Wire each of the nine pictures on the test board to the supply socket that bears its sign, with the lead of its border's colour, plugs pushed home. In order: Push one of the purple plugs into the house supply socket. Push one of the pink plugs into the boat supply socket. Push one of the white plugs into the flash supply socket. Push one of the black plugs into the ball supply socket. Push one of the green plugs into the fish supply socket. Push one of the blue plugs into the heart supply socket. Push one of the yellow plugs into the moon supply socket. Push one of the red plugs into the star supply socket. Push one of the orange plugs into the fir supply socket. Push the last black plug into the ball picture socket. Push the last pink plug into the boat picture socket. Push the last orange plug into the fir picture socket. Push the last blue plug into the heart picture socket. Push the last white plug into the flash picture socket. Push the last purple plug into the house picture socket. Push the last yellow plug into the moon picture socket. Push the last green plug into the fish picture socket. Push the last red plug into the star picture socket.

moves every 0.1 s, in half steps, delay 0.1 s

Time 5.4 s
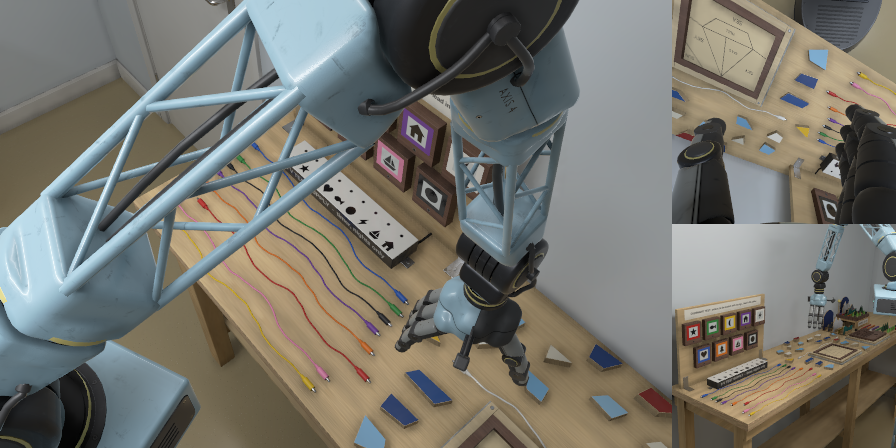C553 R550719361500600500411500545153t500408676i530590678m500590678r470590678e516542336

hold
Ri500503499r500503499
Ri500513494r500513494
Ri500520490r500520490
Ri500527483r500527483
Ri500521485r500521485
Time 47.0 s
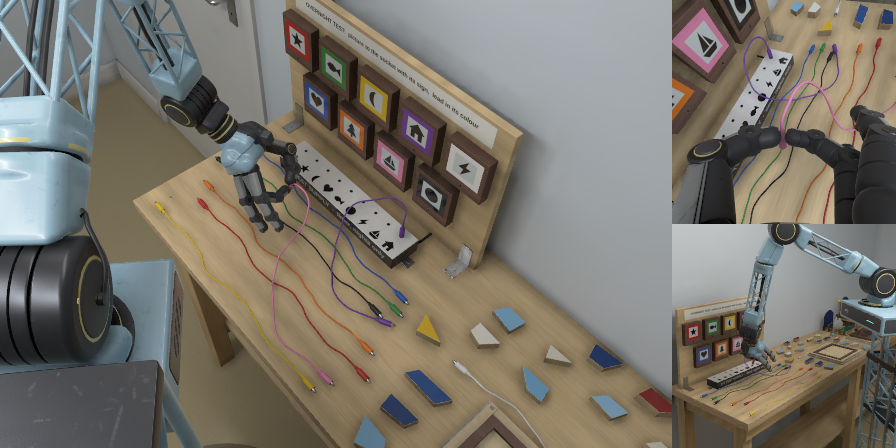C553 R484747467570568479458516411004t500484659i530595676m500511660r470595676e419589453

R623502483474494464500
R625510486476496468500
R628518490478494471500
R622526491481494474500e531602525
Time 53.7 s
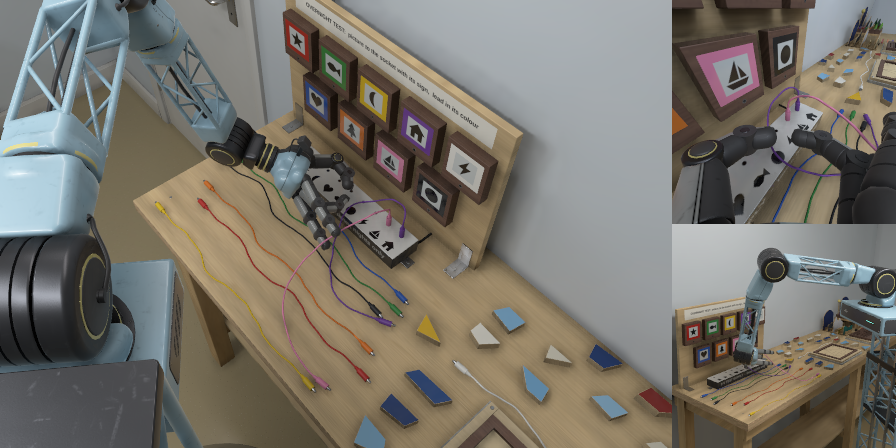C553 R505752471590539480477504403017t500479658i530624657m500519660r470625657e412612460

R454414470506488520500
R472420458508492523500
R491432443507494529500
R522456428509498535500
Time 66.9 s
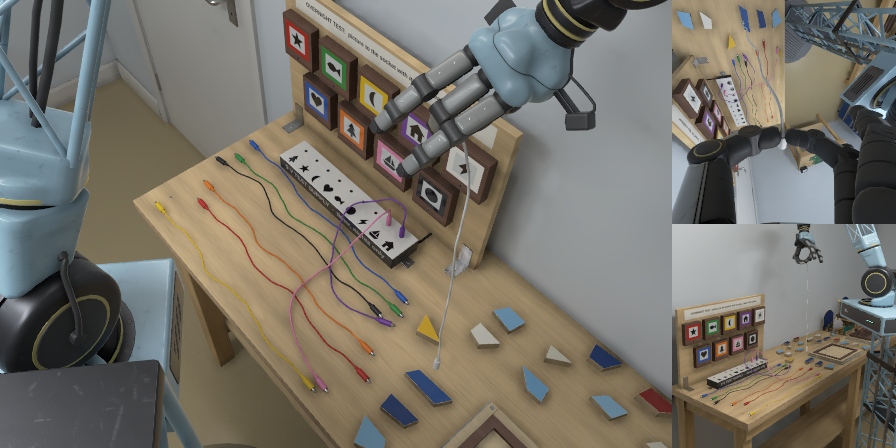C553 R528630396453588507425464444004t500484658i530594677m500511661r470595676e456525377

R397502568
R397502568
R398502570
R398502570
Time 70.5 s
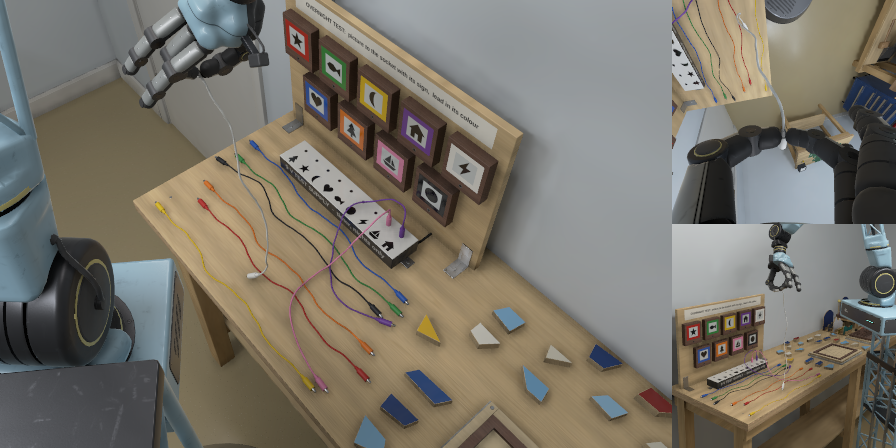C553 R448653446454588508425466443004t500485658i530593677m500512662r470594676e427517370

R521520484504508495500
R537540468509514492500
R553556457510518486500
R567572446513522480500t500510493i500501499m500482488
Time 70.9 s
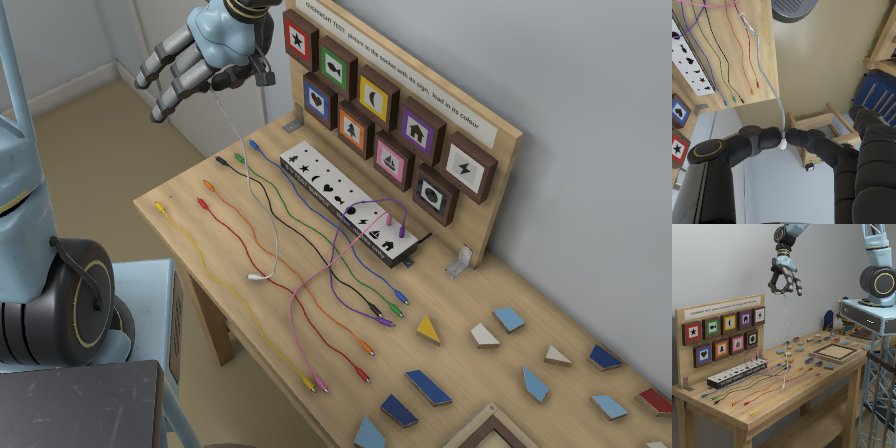C553 R455661441460590517418473449004t500485658i530593677m500512662r470594676e429517368

R577580439512526475500t500512492m500479486
R581586437507524471500t500514491m500476483
R579588443501520466500t500516490m500474481
R572590464498510461500t500517488m500471478
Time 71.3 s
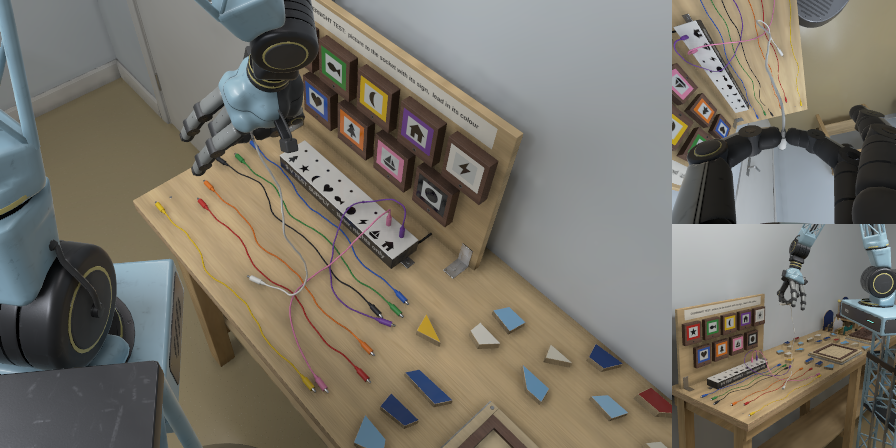C553 R473680428484595527407495463004t500485658i530594676m500512662r470594676e432518371

R563588487495502456500t500519487m500469475
R545576511492494459500
R530562528491490465500e522528562
R522554536492486469500
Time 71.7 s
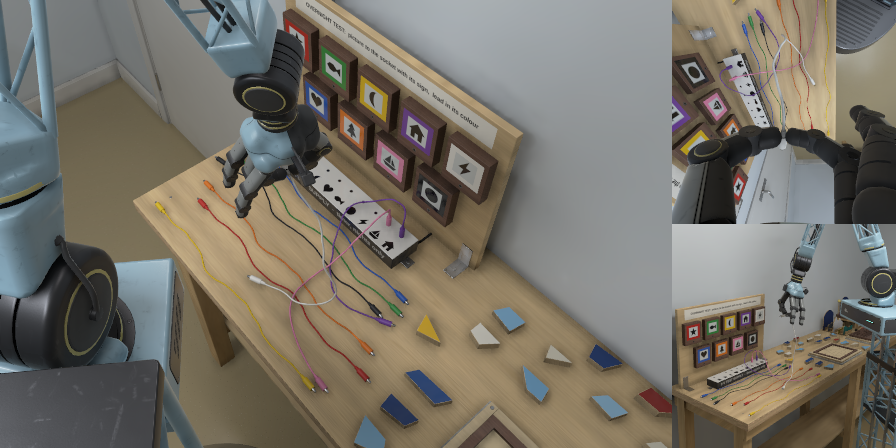C553 R483695431508597523411517458004t500485658i530594676m500512662r470594676e437523384

R523558545488484467500
R523568559483480463500
R520576573480476458500e548562598
R518572574477474458500e534572605
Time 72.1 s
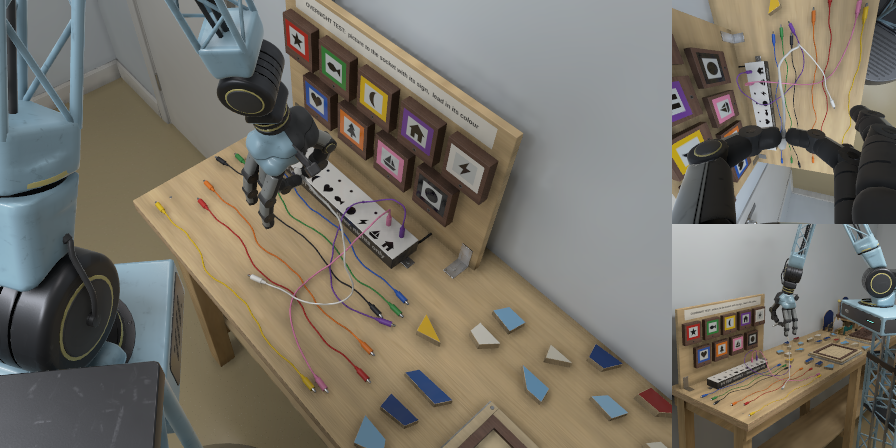C553 R488710442530594513425532442004t500485658i530594676m500512662r470594676e444532401

R519566564473474460500e495580616
R515564562471474459500e459588623
R510562563468474459500e448596621
R513560559465474458500e445602613
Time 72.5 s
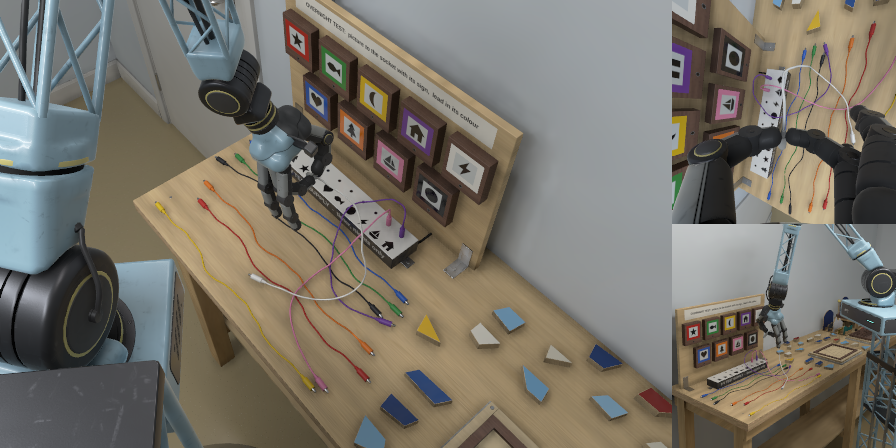C553 R492721452551586503444536425004t500485658i530594676m500512662r470594676e440550425

R514556553465476461500
R514554551463476462500
R518552548464480464500
R524554544464482464500
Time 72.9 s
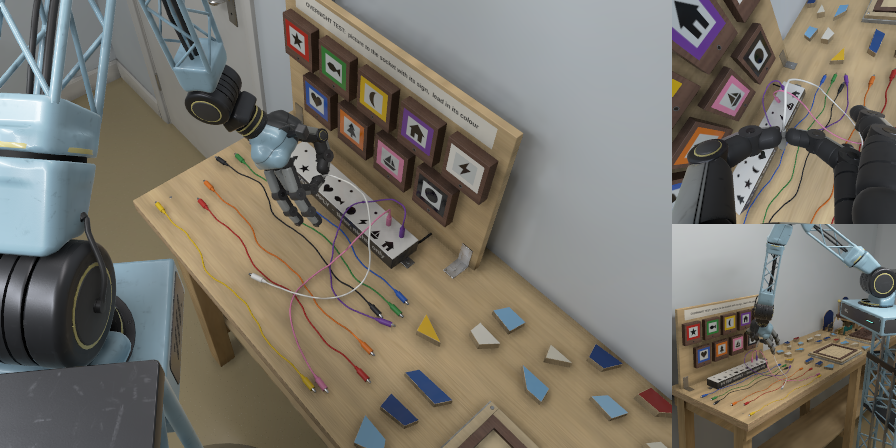C553 R496732462572569492466525410004t500485658i530594676m500512662r470594676e430571444

R537554538467488464500
R551556533468492466500
R563556530470498469500
R574560525472502473500
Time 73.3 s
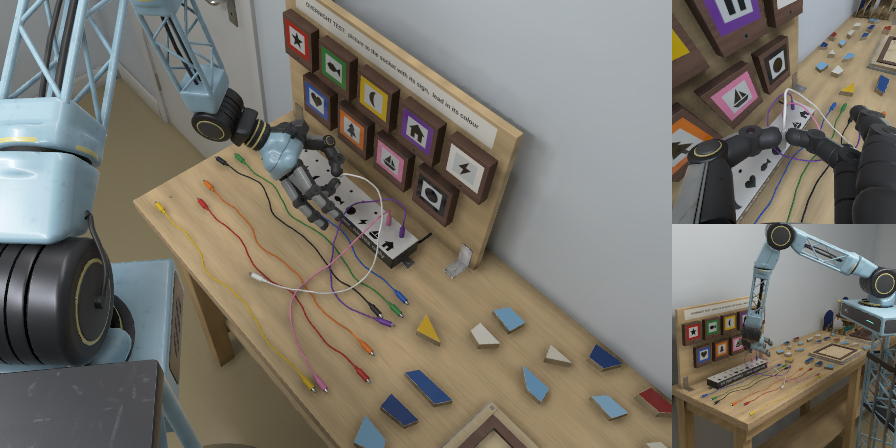C553 R507742468586548482475510404004t500485658i530594676m500512662r470594676e427597456

R583564520476504475500e528636534
R574564514484504479500e531628525
R559560506490504485500e529604515
R537548505494502492500m500468474
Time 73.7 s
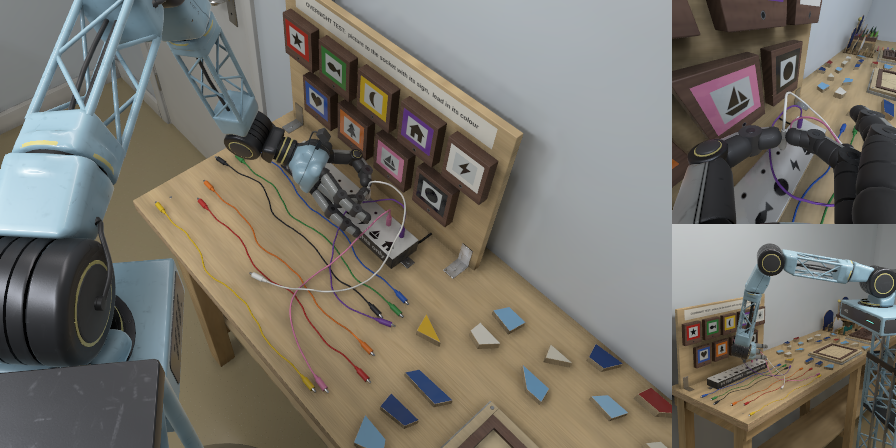C553 R522754470591532473472500404004t500485658i530594676m500512662r470594676e433622462

R518534502t500520487m500468475
R506518501t500518488i500499501m500470478
R500508500t500517490m500473481r500499500
R498502501t500513492i500497502m500477485r500497501
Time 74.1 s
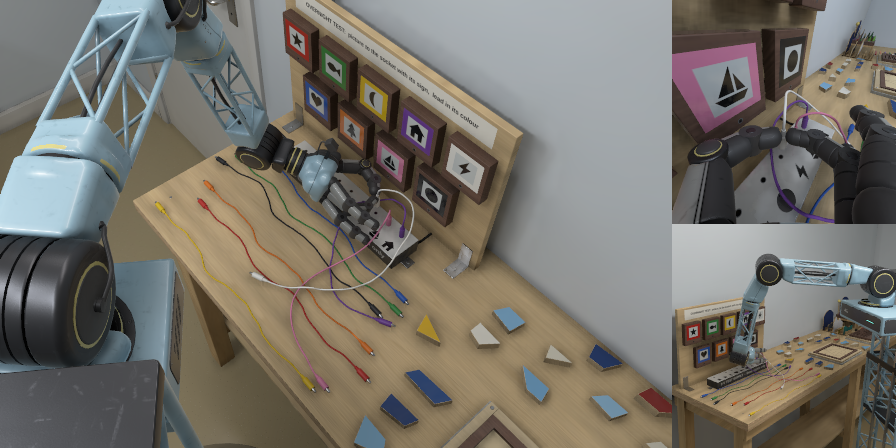C553 R524759470591531473471500404004t500485658i530594676m500512662r470594676e434629462

Rt500510494m500482488
Ri500499500r500500501
Ri500501499r500501500
R500500500i500502499r500502499
R501508502501498502500
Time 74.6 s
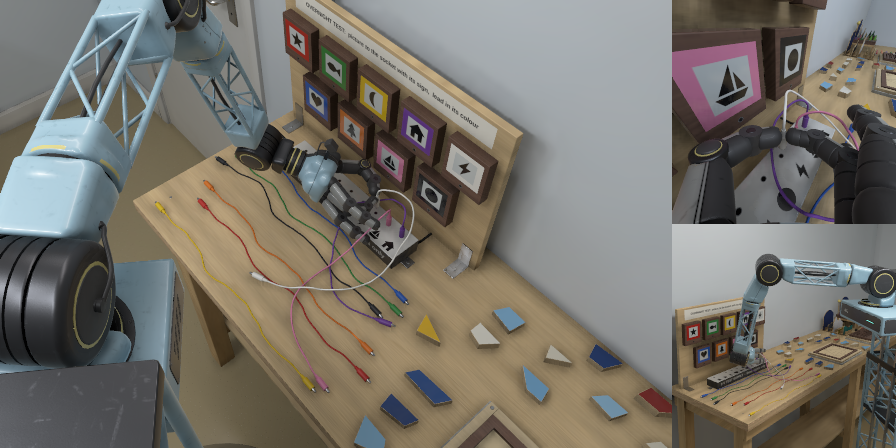C553 R524759471591531473472500404004t500485658i530592677m500512662r470593677e434629462

R501518502499498503500
R501522502499498503500
R500520500
R499516498
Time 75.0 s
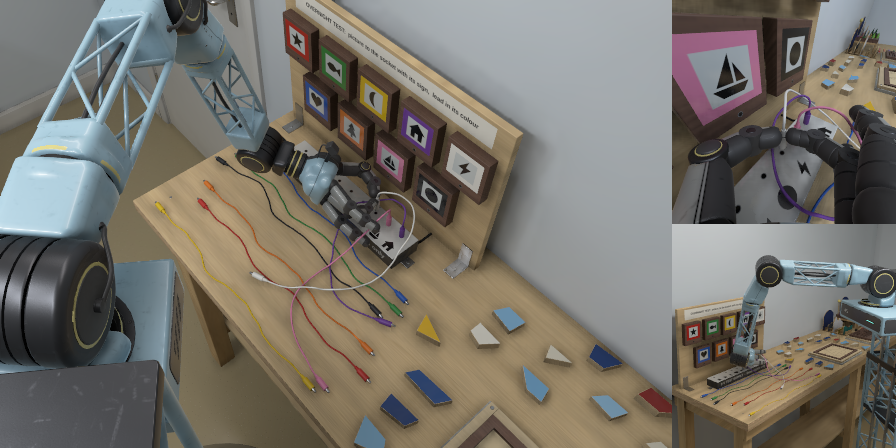C553 R524763471591532474473499404004t500485658i530594677m500512662r470594676e434631462

R499512498
R500510500
R500512500t500512493i500501500m500479487
R500512500t500514492m500476484r500501500
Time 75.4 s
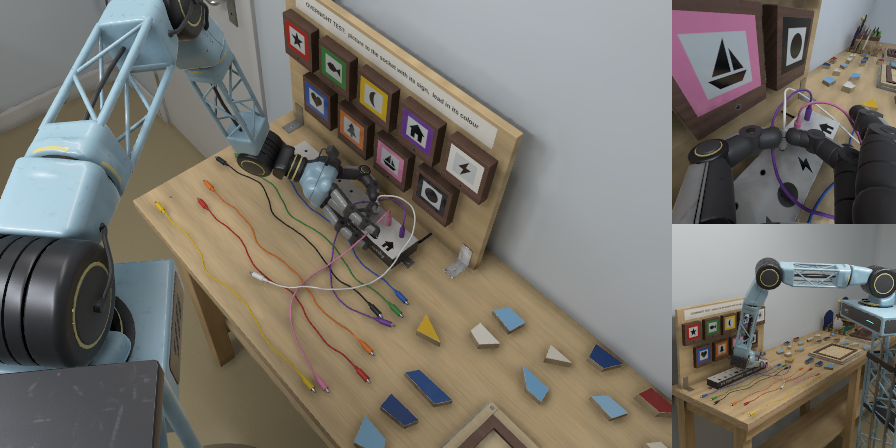C553 R524765471591532474473499404004t500485658i530594676m500512662r470594676e434633462

Rt500516490m500474481
Rt500518488m500471478
Rt500520487m500468476
Rt500521486m500467474
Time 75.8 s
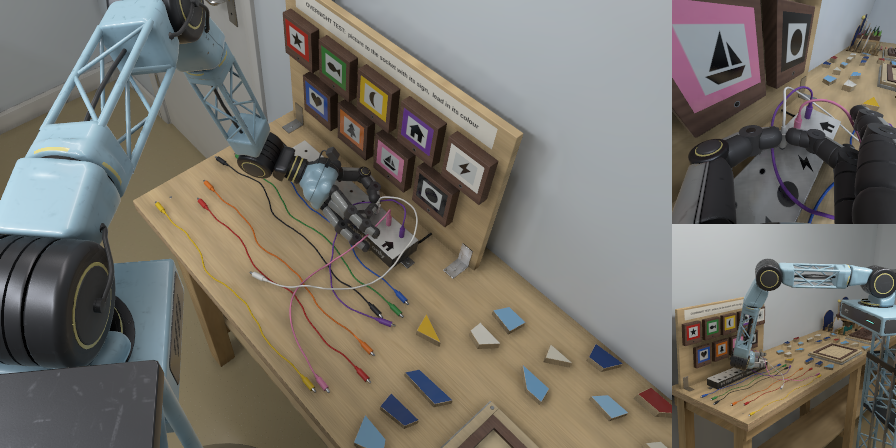C553 R524766471591532474473499404004t500485659i530595676m500512662r470595676e434634462

hold
R498500501m500466473
R498494501
R500486500
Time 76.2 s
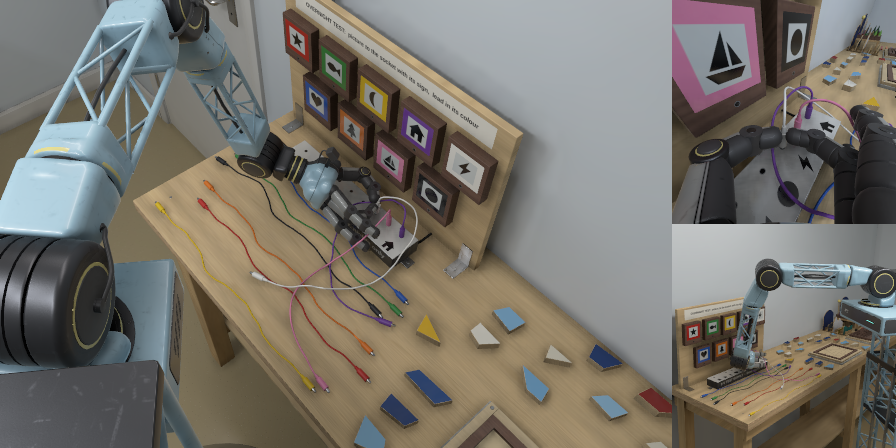C553 R524766471591532474473499404003t500486659i530595676m500512662r470595676e434633462

R500476500t500519487i500499500m500468476r500499500
R500474500
R500478500t500516489i500496501m500473481r500496502
R502486499t500513492i500494502m500478486r500494502
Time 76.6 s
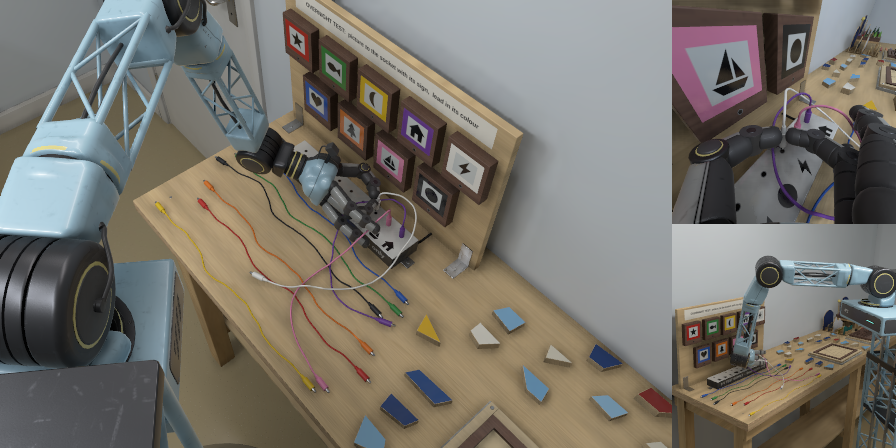C553 R524761471591532474473499404003t500485659i530594677m500512662r470594676e434629462

R500490500t500511493i500497501m500481488r500497501
Ri500501500r500501500
Ri500503499r500504499
hold
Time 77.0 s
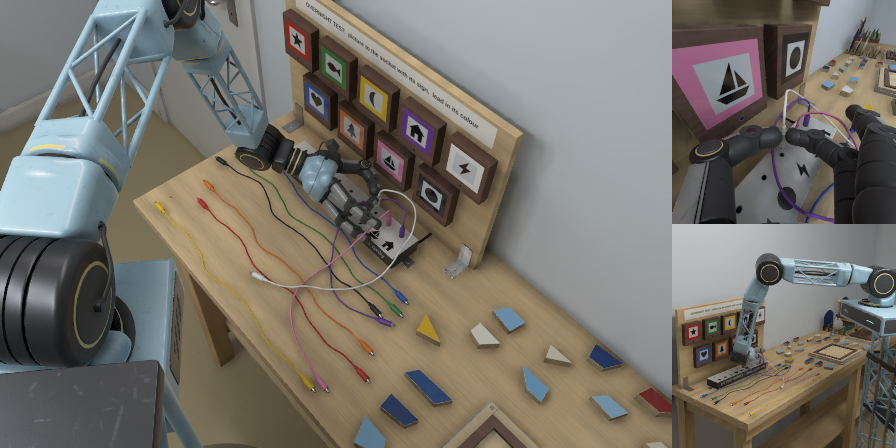C553 R524760471591532474473499404003t500485659i530592677m500512662r470592677e434628462

hold
R497510499496494491500i500502499r500501499
R496522501495488482500
R493526500494490484500t500512492m500479486
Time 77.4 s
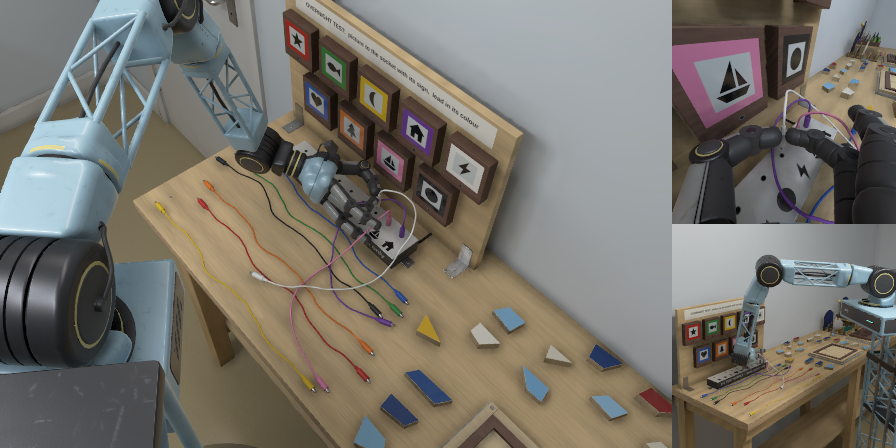C553 R524763471594525478478499403003t500485659i530594677m500512662r470594677e430634463

R496520501t500511493m500481488e494534502
R502514499
R502512499
R500510500
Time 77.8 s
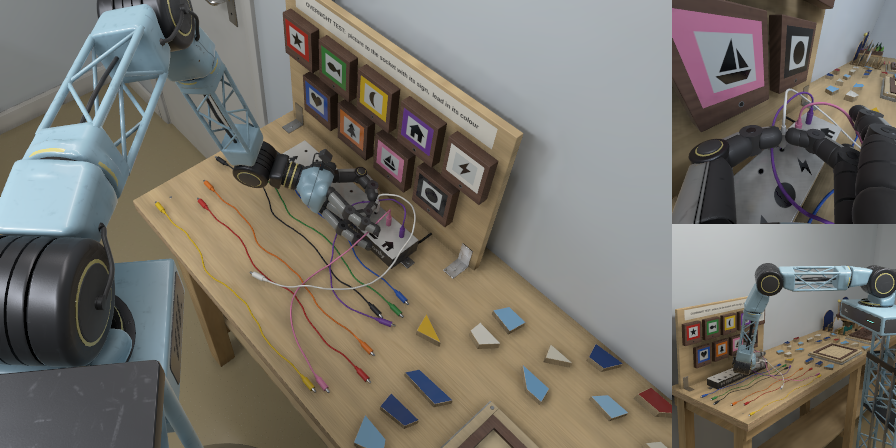C553 R524765471595523478478498402003t500485659i530594676m500512662r470594676e429639463

R497508499
R500506500t500513491i500501500m500478485
R500506500t500515490m500475483
Rt500517489m500472480
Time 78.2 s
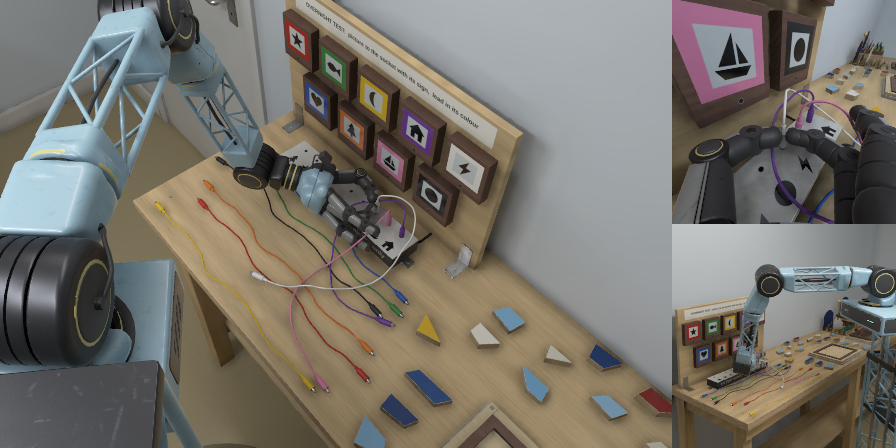C553 R524766471595523478478498402003t500485659i530595676m500512662r470594676e429640463

Rt500519487m500469477
Rt500520485m500467474
Rt500521485m500466473
hold
R500502500
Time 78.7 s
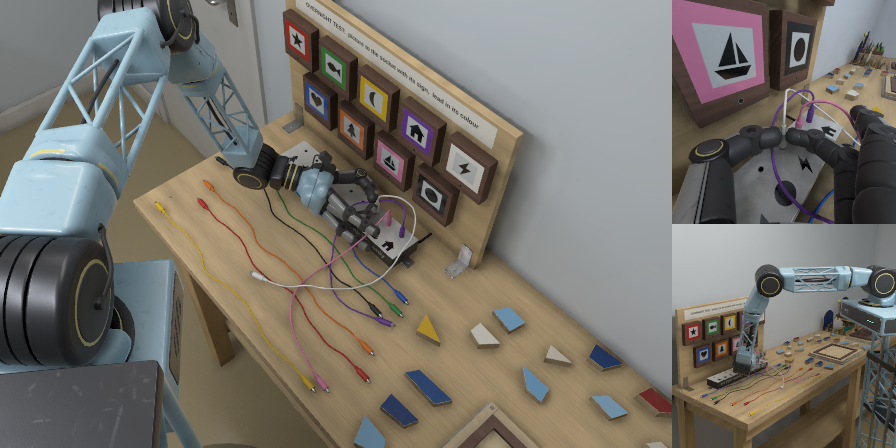C553 R524766471595523478478498402003t500485659i530595676m500512662r470594676e429640463

R500498500
R500488500
R499478498t500520486i500499500m500467475
R499476498t500517489i500496502m500472480r500497501
R500478500t500514491i500494502m500477484r500494503
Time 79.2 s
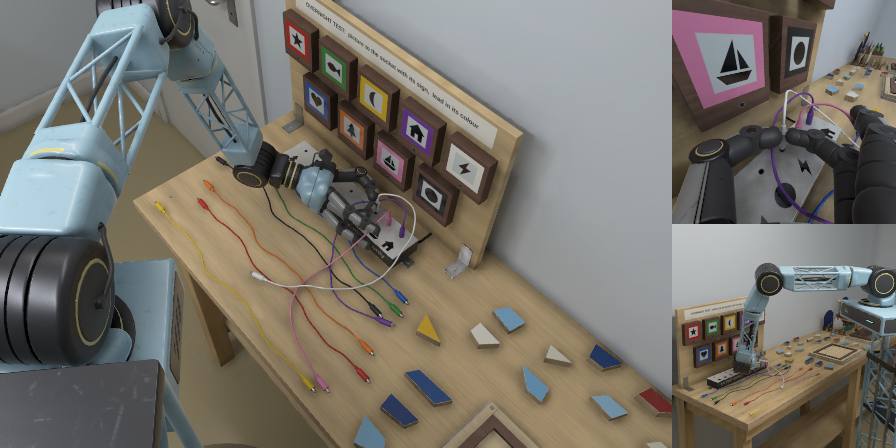C553 R523763471595523479478498402003t500485659i530594676m500512662r470594676e429636463

R501484502t500511493i500496502m500481488r500496502
R500492500i500499500r500500501
R499498498i500503499r500503499
hold
